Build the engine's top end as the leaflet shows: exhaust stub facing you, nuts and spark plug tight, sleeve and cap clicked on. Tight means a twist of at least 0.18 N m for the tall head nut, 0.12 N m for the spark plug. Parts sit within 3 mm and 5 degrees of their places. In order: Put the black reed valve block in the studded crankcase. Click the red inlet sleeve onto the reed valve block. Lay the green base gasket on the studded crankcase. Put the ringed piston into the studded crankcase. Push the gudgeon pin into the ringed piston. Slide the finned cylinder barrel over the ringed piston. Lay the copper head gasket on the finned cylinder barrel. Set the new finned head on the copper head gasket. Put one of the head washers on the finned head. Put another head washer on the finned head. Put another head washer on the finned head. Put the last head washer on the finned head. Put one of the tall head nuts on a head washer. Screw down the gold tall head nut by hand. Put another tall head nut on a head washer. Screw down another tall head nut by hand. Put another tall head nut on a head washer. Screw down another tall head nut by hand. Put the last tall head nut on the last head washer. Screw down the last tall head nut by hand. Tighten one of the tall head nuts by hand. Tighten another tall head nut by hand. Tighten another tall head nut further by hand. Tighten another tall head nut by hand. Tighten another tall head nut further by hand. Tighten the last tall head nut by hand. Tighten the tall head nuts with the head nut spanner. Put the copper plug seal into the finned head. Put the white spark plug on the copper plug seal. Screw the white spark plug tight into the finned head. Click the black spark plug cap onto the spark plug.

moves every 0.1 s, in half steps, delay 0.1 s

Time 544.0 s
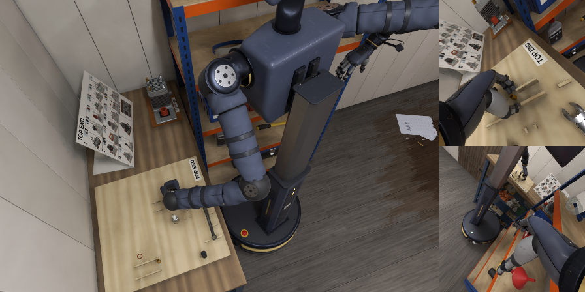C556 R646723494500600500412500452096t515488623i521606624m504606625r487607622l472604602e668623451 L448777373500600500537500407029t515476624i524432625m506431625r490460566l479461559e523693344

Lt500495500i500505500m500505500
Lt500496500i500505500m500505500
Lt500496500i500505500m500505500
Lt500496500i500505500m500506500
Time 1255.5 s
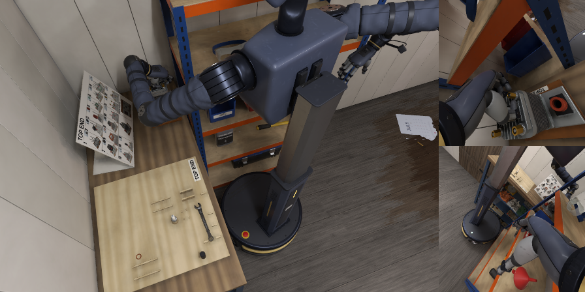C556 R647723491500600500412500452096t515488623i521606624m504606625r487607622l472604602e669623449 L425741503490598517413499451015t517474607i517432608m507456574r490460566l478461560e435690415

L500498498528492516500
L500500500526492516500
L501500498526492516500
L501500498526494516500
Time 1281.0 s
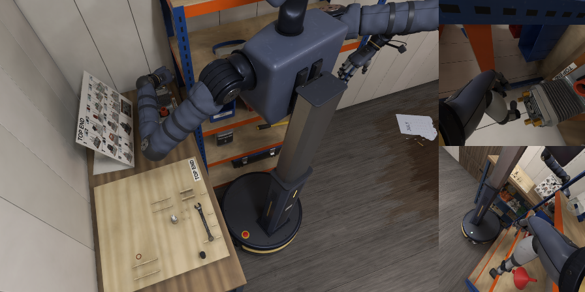C556 R647723491500600500412500452096t515488623i521606624m504606625r487607622l472604602e669623449 L426729500461564566414499449015t517474606i517432608m506457574r490460566l479461559e441696382

Lt502519517i498478517
Lt501531515i499471513
Lt498530506i501477504
Lt497518500i501486498
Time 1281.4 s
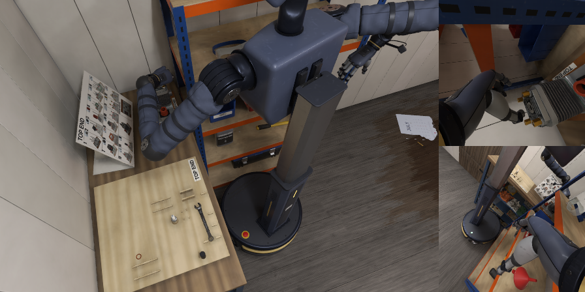C556 R647723491500600500412500452096t515488623i521606624m504606625r487607622l472604602e669623449 L426729500461564566414499449046t519493623i515408625m506457574r490460566l479461559e441696382

Lt497508499
Li500497499
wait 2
Lt500493501i500515502
Lt500484501i500519502
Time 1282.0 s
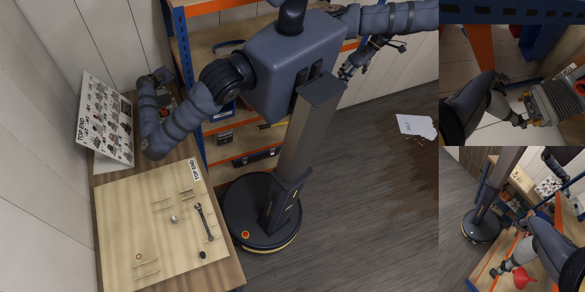C556 R647723491500600500412500452096t515488623i521606624m504606625r487607622l472604602e669623449 L426729500461564566414499449071t515512623i515395623m506457574r490460566l479461559e441696382

Lt500485501i500516501
Lt500488500i500513500
Lt500488500i500513500
Lt500487500i500512500
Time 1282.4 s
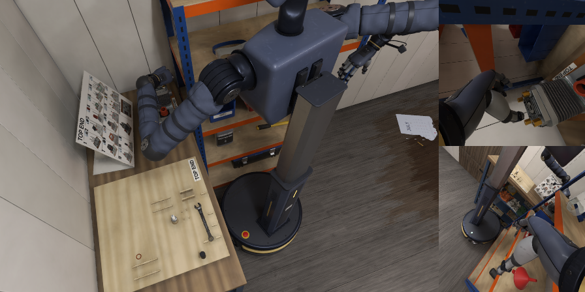C556 R647723491500600500412500452096t515488623i521606624m504606625r487607622l472604602e669623449 L426729500461564566414499449044t515495625i516416625m506457574r490460566l479461559e441696382

Lt500489500i500510500
Lt500491500i500505500
Lt500499499i500504499
Lt502479495i503523493m500500498r500500499l500500499
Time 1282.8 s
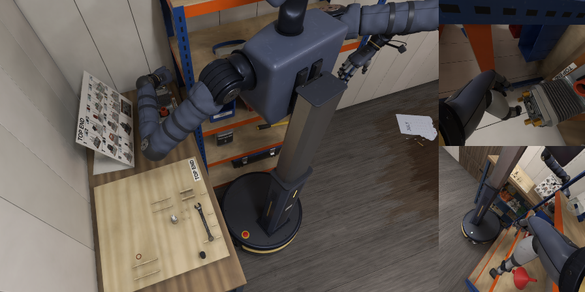C556 R647723491500600500412500452096t515488623i521606624m504606625r487607622l472604602e669623449 L426729500461564566414499449023t515481625i516429625m506457574r490460566l479461559e441696382

Lt500497500i500501500m500500501r500500501l500500501
Li499496502m500500501r500500501l500500501
Lt499506502i498489503
hold
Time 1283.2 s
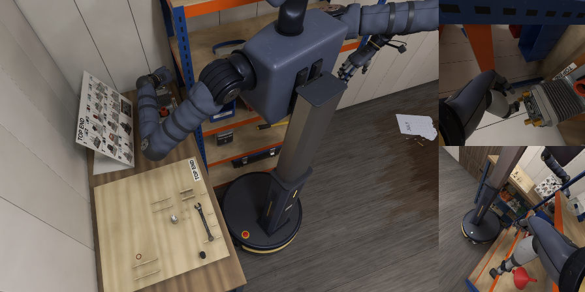C556 R647723491500600500412500452096t515488623i521606624m504606625r487607622l472604602e669623449 L426729500461564566414499449013t516474624i516435625m506457574r490460566l479461560e441696382

L500506500
L500516502
L500524502
L499526502
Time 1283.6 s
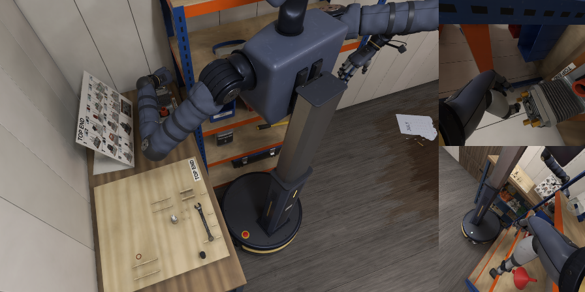C556 R647723491500600500412500452096t515488623i521606624m504606625r487607622l472604602e669623449 L426731500461564566414499449017t515476624i516431625m506457574r490460566l479461560e442697382

L499526502502500500500
L500524502
L500520500
hold
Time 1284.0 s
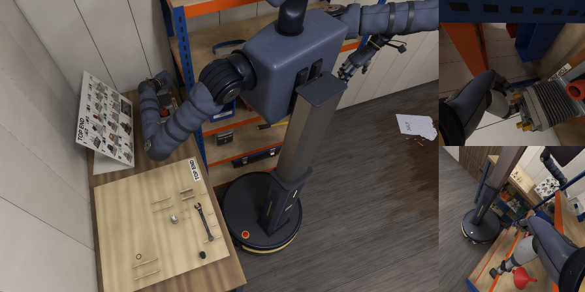C556 R647723491500600500412500452096t515488623i521606624m504606625r487607622l472604602e669623449 L426736501461564566414500449017t515476624i516431625m506457574r490460566l479461560e444699383

hold
hold
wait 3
Lt500494500i500504500
hold
